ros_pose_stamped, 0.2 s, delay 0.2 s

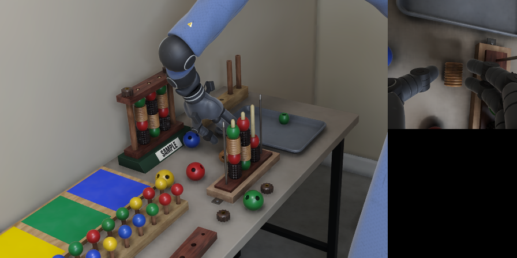R 707 -109 66, -9 -44 -89, -96 -19 19, 41, tips 0 -32 177, 15 31 178, -15 31 178. Base. Camera -247 945 840, 63 -62 -46, -73 -68 -7
pose: {position: {x: 0.7068, y: -0.1091, z: 0.0656}, orientation: {x: 0.763, y: -0.603, z: 0.105, w: 0.209}}
gripper: {position: 0.0409}
thumb: {thumb_x: 0.0000, thumb_y: -0.0324, thumb_z: 0.1768}
index: {index_x: 0.0152, index_y: 0.0309, index_z: 0.1783}
middle: {middle_x: -0.0152, middle_y: 0.0311, middle_z: 0.1780}
base: {forward: 0.0000, left: 0.0000, turn_left: 0.000}

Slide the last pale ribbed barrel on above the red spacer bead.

pose: {position: {x: 0.7064, y: -0.1096, z: 0.0607}, orientation: {x: 0.763, y: -0.603, z: 0.105, w: 0.208}}
gripper: {position: 0.0411}
thumb: {thumb_x: 0.0000, thumb_y: -0.0324, thumb_z: 0.1767}
index: {index_x: 0.0152, index_y: 0.0311, index_z: 0.1782}
middle: {middle_x: -0.0152, middle_y: 0.0311, middle_z: 0.1778}
